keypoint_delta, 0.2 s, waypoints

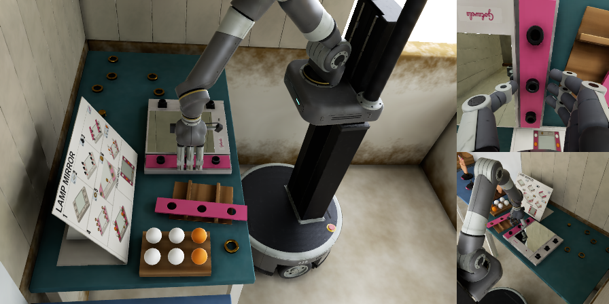R -23 1026 914, 0 100 1, 9 1 -100, 59, tips 0 -42 176, 30 40 178, 0 40 178, -30 40 178. Base. Camera 1923, 8 73 68, 99 -11 0

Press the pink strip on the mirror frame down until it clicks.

R500492501509502503491500494t500500500i500500500m500500500r500500500 B500500500
